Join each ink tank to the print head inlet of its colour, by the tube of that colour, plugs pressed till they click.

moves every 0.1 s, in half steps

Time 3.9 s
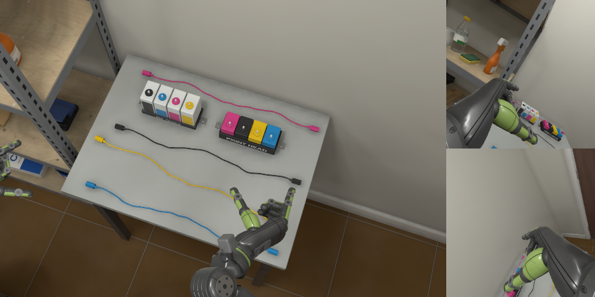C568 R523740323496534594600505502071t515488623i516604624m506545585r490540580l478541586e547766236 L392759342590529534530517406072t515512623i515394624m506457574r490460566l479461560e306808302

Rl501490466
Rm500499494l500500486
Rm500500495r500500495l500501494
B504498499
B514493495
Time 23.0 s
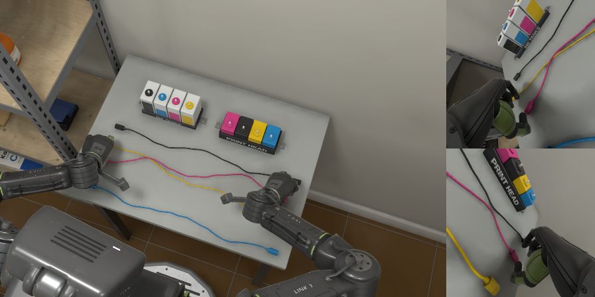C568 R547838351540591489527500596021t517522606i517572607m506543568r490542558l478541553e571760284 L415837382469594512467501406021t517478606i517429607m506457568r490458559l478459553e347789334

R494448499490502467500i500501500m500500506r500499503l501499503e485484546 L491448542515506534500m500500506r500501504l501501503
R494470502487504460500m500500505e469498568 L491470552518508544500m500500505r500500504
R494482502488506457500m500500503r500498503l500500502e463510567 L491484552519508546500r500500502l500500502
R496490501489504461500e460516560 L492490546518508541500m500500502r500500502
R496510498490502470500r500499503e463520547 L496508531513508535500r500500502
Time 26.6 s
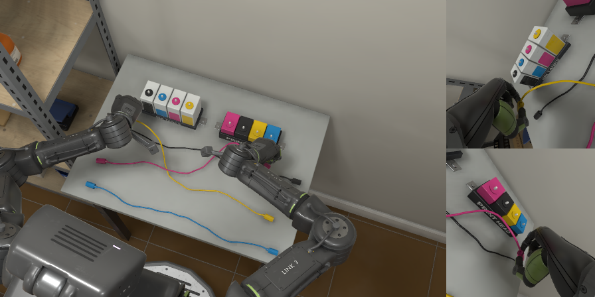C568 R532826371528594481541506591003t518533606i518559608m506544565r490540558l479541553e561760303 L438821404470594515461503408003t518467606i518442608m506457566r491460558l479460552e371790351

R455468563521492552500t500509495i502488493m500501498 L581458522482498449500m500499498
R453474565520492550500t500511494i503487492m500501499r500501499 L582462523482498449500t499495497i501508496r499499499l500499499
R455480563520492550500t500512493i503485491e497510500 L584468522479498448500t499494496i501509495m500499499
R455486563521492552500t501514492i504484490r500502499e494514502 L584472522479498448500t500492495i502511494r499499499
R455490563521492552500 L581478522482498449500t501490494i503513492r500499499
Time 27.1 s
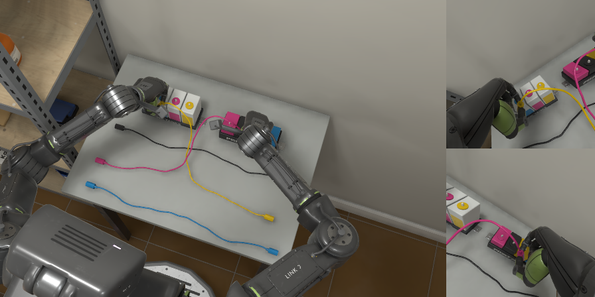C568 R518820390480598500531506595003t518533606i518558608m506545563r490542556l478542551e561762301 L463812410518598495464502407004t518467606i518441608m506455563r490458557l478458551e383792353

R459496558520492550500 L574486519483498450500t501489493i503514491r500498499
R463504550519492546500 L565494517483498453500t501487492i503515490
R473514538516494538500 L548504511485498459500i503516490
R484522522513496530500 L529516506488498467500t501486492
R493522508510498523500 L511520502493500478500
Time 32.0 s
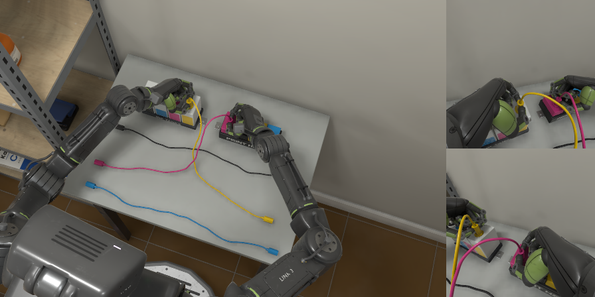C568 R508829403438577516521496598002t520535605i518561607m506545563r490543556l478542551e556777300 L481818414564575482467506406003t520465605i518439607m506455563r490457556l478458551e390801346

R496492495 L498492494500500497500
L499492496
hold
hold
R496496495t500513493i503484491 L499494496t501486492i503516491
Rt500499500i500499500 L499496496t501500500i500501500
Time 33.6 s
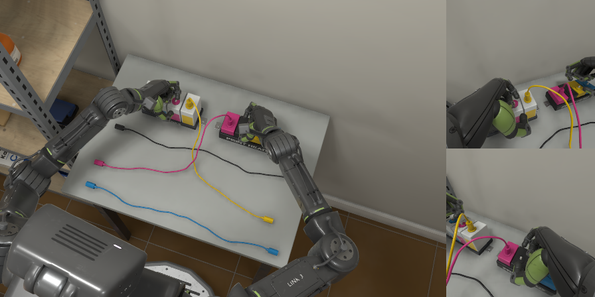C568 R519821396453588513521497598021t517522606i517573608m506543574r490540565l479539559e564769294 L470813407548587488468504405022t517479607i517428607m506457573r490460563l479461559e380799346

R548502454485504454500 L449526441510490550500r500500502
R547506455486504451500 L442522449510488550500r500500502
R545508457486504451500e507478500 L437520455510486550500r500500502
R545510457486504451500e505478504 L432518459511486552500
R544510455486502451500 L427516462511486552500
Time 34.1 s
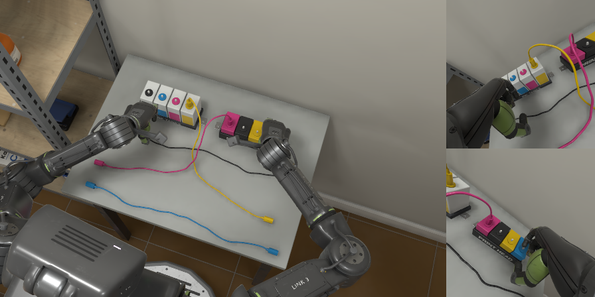C568 R534824383498600501524499597021t517522606i517573608m506543574r490540566l478539559e567763292 L452821394504600500479501402022t517478607i517428607m506456574r490460566l479461559e376799345

R544512455486502451500 L427514465510484550500
R545512457484504452500 L425514466510484550500
R543512458487504455500 L429516468510486550500
R532508469491502464500 L446512475507488540500
R520506480492502476500 L475504486505494524500e525538464
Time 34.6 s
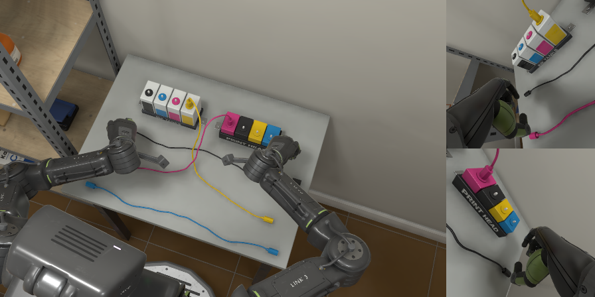C568 R547827372538592489527500596021t517522606i517573608m506543574r490540566l478539559e567762293 L432825386461592507492504400022t517478607i517428607m506456574r490460566l479461559e375798345

R515504484494502482500 L476504488504494519500e547580413
R515506484494502482500 L466510485503492520500e538568417
R514506482494502482500 L466510485503494520500e522540446
R518508481495502476500 L465514486506492525500e517530452
R526518475490502467500 L454524479509488536500e515528446
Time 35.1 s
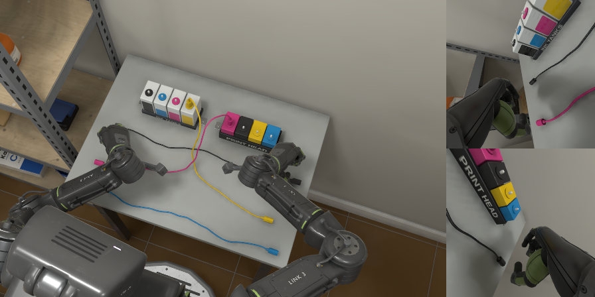C568 R553829367555582483529500596021t517522606i517573608m506543574r490540566l478539559e566763295 L423827383444582507497507400022t517478607i517428607m506456574r490460566l479461559e383813327

R525526474490502463500 L454530479509488538500e511524452
R516532481490502467500 L468532484506490535500e513518460
R507530490492502476500 L483530490505494526500e517512472
R503522498496502485500 L495524496505496516500e516508481
R499514498498500491500 L499516498503498508500e512506489
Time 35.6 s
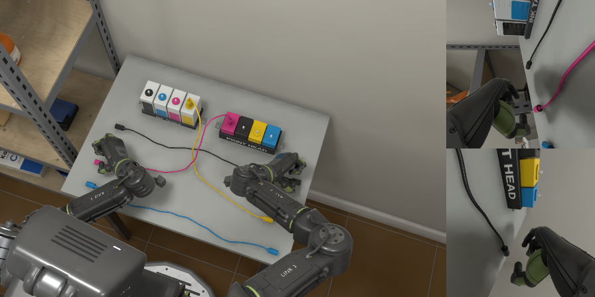C568 R558836363573564476531500595021t517522606i517573608m506543574r490540566l478539559e561768299 L415835380422563506502512401022t517478607i517428607m506456574r490460566l479461559e386817317

Le506502495
L497498500500500500500
L497498500
hold
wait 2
R500498500
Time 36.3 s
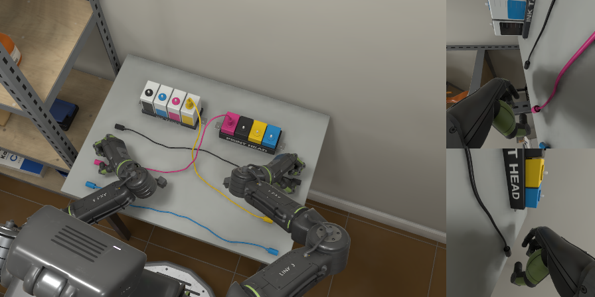C568 R558837363574563477530500595021t517522606i517573608m506543574r490540566l478539559e560769300 L415836380422562506502513401022t517478607i517428607m506456574r490460566l479461559e387818317

L497498500
hold
hold
hold
R499502498t500505500i500495500 L495506494500516500500t501495500i501505500e482506473
R499508498 L489512488500534503500e461510444
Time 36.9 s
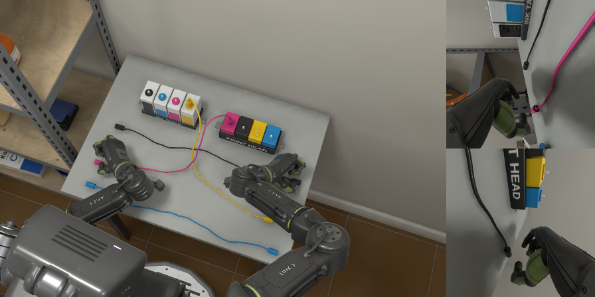C568 R558838363574563476530500595017t516524606i517570608m506543574r490540566l478539559e560769300 L414837379422562512494512401018t517476607i517431608m506456574r490460566l479461559e385818314

R497516500500502500500t501504500i501495500 L486518488500536503500i500505500e451506441
R497522500i501495500 L488522491501532502500t500498500i500505500e451498461
R499524498500500503500i501495500 L491526494501522502500i501505500
R500524500t500502500i500495500 L495526496500514500500t500498500i501505500
R500518500t500503500i500495500 L498522497t500497500i500505500
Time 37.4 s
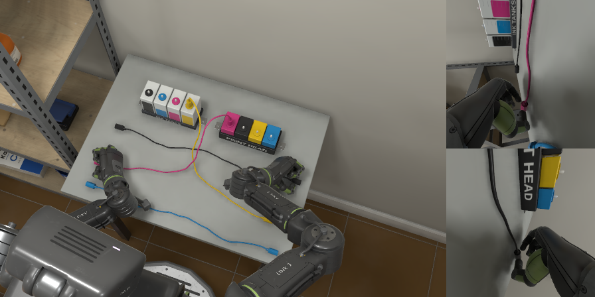C568 R558844363573563476531501595010t517528606i518562608m506543574r490540566l478539559e558772301 L412843379426561530472512405010t517472607i518438608m506456574r490460566l479461559e374818305

R499512498t500504500i500495500 L500514497t500496500i500505500
Rt500504500i500495500 L500506497t500496500i500505500
R499500498t500504500 Lt500496500
Rt500500499i500499500 Lt500501499i500501499
Rt501505497i501494496m500500499r500500498l501500499 Lt501495497i501506496m500500499r500500499l500499499
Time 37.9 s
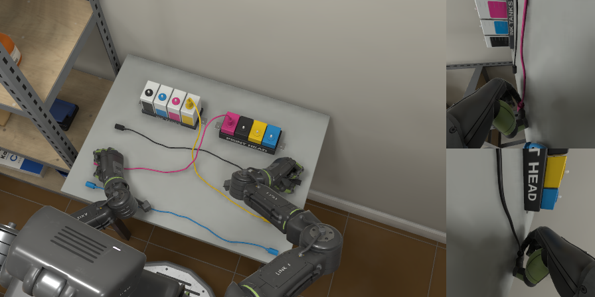C568 R558845363573563476531500595005t517531606i518558608m506543574r490540566l478540559e557773301 L412845378426561530472512405005t517469606i518442608m506456574r490460566l479461559e374818304

Rt502511494i503488493m500500497r500500497l501500497 Lt502490494i502511493m500500497r500500497l500500497
Rt502516492i503485490m500500497 Lt501493497i501507496l501500497
R499496498m500500497r500500497l500500498 L499496498m500500497r500500497l501500497
R496486498t501516492i501483490m500500497r500500497l500500498 L500482500t501495497m500500497r500500497l501499497
R494466502502500503500t501514493i501484491m500500497l501501498e510480500 L504462505499502496500m500500497
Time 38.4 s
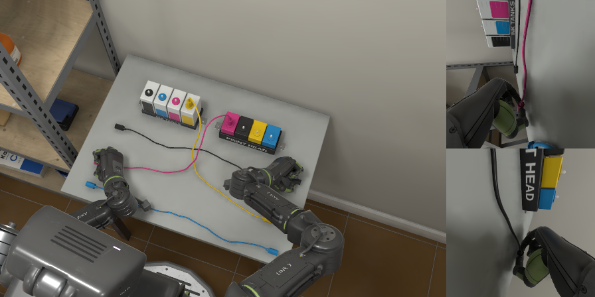C568 R558843364573564476531500595003t518533607i519558608m506543569r490540561l479540555e558773301 L413842379427561530472512405004t518467606i518442608m506456569r491460561l479460555e374818304

R479444516506498518500t501509495i501488493m500500497r500500497l501501498e519466496 L524440519493504480500m500500497r499500497l500500498
R464432529509498536500t501507496i502491495m500500497l500501498e526458488 L543424535485504466500m500500497l500500498
R456436538512498546500i502491495m500500497r500500497l500500498e523462488 L559424546481506457500m500500497r500499497
R452446543513496550500m500500497l500500498 L565434551479508451500
R451454544514496552500m500501498r499501498 L567442553479506448500t499495497m500499497r500499498l500499499e560490560
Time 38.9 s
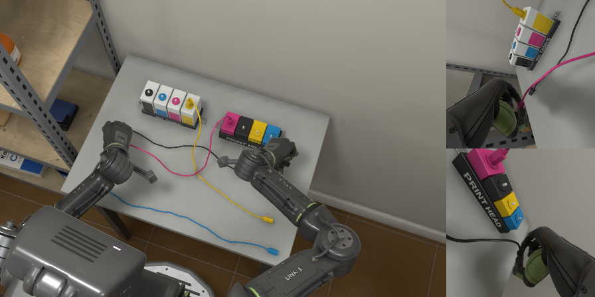C568 R546829374545588485528502596003t518533607i519558609m507543564r491540558l479541552e563764298 L428825389456587521470508405004t518467606i518442608m507456565r490459558l479460552e385818315

R451458544515496554500 L567448553479506448500t500493496i502509495r499499499e544478572
R452464543515496554500m500501499l500501499 L565454554479508448500t500494496e527468577
R452468543514496552500t500508495i502489493m500501499r500501499 L565458554477508450500t500492495i502510494r500499499l500499499e520466570
R452474543514496552500t500507496i502490494l500501499 L565464551477508450500t500491494i502512493r500499499e515464564
R453478545514496552500t500509495i502488493r500502499 L567470550479508448500t500489493i502513492r500499499e510466557
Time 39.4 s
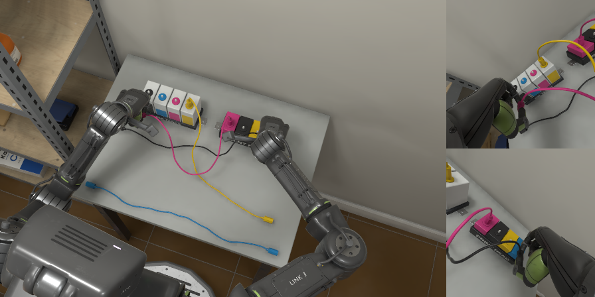C568 R532821387496600499523502597004t518533607i519558609m506545563r490542556l478542551e565762296 L449814404503600502466503406004t518467606i518442608m507455563r490458556l478459551e393810334

R455484543514496552500t500511494i502487492 L565474551479508448500t500487493i503515491r500499499e512470546
R454488542517496552500t501513493i503485491 L565480551479508448500t501486492i501516490e515470541
R459494538515498551500t501514492i502484489 L563488548479508448500e514472532
R463502535513498548500t502516491i501483488 L554498542480508453500i501516489e511478524
R474510525513498540500t502514492i502484489 L538508531483506460500e502486516
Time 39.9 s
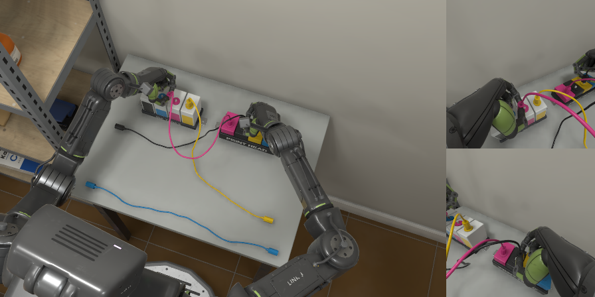C568 R519819398451586510520500598003t518533607i519558609m506545563r490543556l478542551e562768297 L468809416546586480459501409004t517467607i519442608m507455563r490457556l478458551e397802345

R484518515510498533500t501512494i502486491 L523520520486504468500e501496504
R492518506507498522500t501511494i503487492 L509522508490502477500
R497516500504500512500t500507496i502491494m500500499 L500520500495500486500t502488493i503515490
R499510496 L496512498498500494500t502490494i502513492
R498502497501500502500 Lt501494496i502509494m500499499l500499500
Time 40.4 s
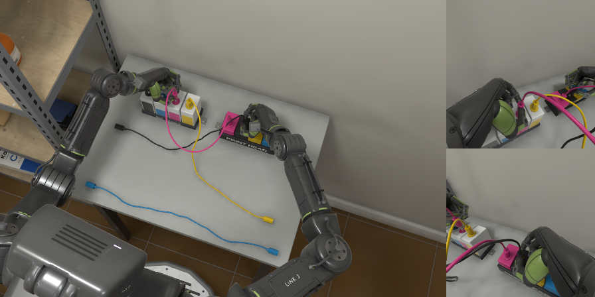C568 R517824400439578513519498598004t518533607i519558609m507545562r490543556l478542551e560775296 L471813418559577474458502409004t517467607i519442608m507455563r490457556l478458551e397802345

Lt501496497i502508495
L499500498
hold
hold
hold
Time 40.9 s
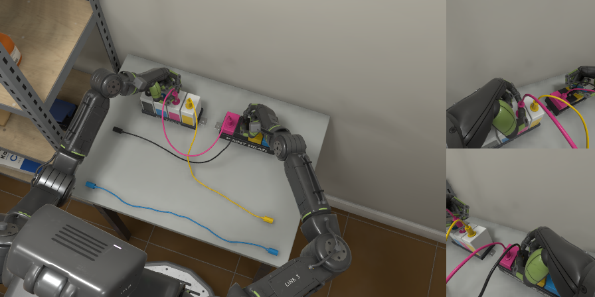C568 R517824400438578514519498598004t518533607i519558608m507545562r490543556l478542551e560775296 L471814418558577474458502409004t518467606i520442608m507454562r490457556l478458551e397802345

hold
hold
hold
hold
hold
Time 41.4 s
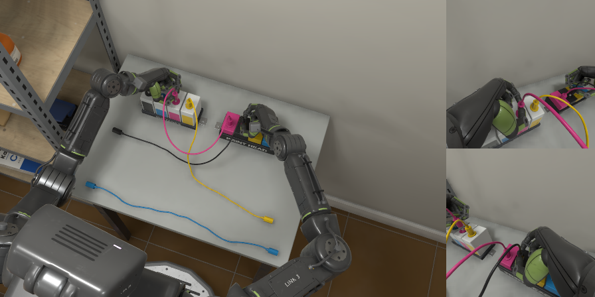C568 R517824400438578514519498598004t518533607i519558608m507545562r490543556l478542551e560775296 L471814418558577474458502409004t518467606i520442608m507454562r490457556l478458551e397802345

R499500498 L498500497502502499500
R500502497500498497500 L498504497503504500500
R500504497 L498506497503504500500
R499504498502498499500 L499504498503504500500
R497506500 L499504498
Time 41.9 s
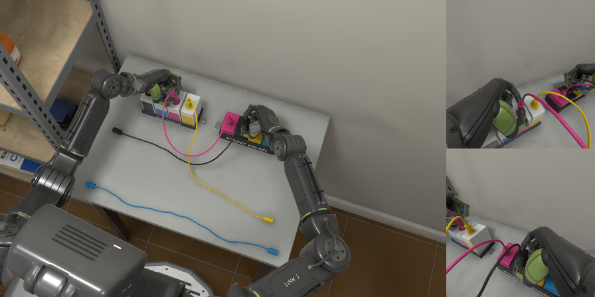C568 R518825400439578513518497598004t518533607i519558608m507545562r490543556l478542551e560776296 L471815418557578474455504411004t518467606i520442608m507454562r490457556l478458551e397802345

R499504498 L499504498
R499502498 L498504497
R499502498 L498502497
hold
hold
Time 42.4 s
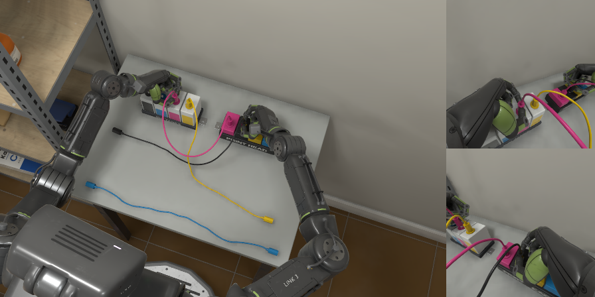C568 R518826400439578513518497598004t518533607i519558608m507545562r490543556l478542551e559776296 L470816418557578474455504411004t518467606i520442608m507454562r490457556l478458551e397803344

R498504497t500508496i501489494m500500501 L499504498t500492496i501511494m500501501r500500501l501501501
R498508497t501513493i503485490 L498508497t501485492i502517489m500501502
R498512494t501517490i504481487 L499512496t502479487i504522484
R498518494499500498500t502520488i505479485 L498518494t503476484i505524481
R497524492t502523485i506476482 L498524494t503474481i506526478m500500499
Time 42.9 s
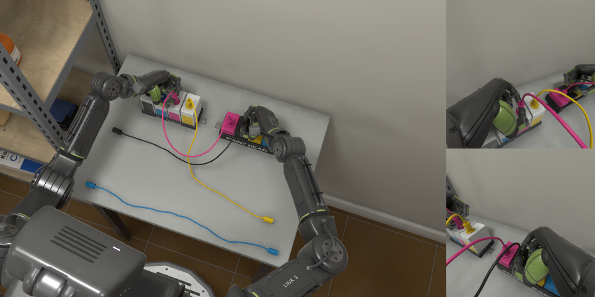C568 R518827400439578514518496598004t519533606i519558608m506545563r490543556l478542551e559777296 L470817417558577475455505411004t519467606i519442607m507455564r490457557l478459551e397803344

R497528492t502526483i506474480 L498532491i506526479r500500499e489506496
R496534491t502528480i507473477 L497536490l500500499
R494540489i506473478 L496540488i506527481
R494542489t502528480 L499534488
R494538489 L499536488
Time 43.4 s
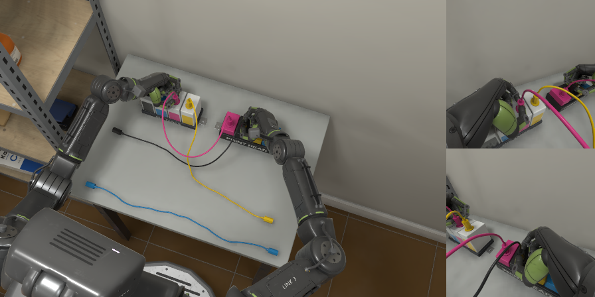C568 R518829400439578515518495598003t520534605i519560607m506545563r490543556l478542551e558778296 L470819417559577476455506411003t521464604i518439607m507455563r490457556l478459551e395803344

R494540489 L499538488
hold
R496538491
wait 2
R497528492496498498500 L498526491495500504500
R497516492497498500500 L498516494497500502500
R496508495497500500500 L498508494497500500500
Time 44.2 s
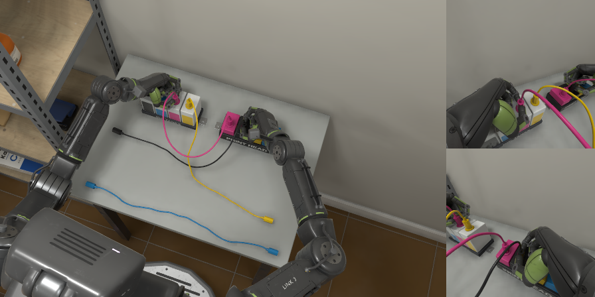C568 R518829400439578515518495598003t520535605i519560607m506545563r490543556l478542551e558779295 L470819417558578476456506411003t521464604i518439607m507455563r490457556l478459551e395804343

R498500497500500500500 L496498495499500498500
R498494497 L498494497
R498492497 L498492497
hold
Rt502525481i506472480 L498492494502500499500t501478484i506526481r499499500
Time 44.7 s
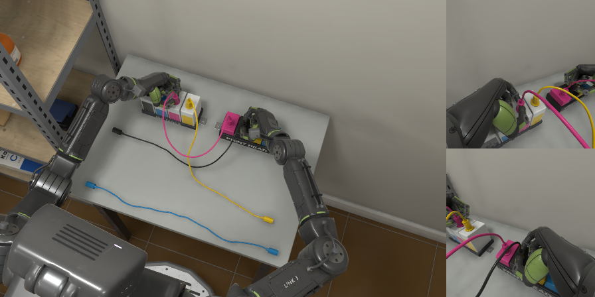C568 R518828400439578515518495598003t520535606i519560608m506545563r490543556l478542551e559778295 L470818417559577476456506411002t520464605i518439608m507455563r490457556l478459551e395804343

Rt501522485i505475484m500500499r500501499 Lt501476481i507528478
Rt502523483i506474482r500500499
Rt501517489i504481488 L499494496t501479488i505523485
Rt500507496i501493496m500500501 Lt500493496i502509496
R496498495t500499500i500501500m500500501r500500501 L499496496t500501500i500499500
R496500495t500497500i500504500 L499500496t500504500i499497500
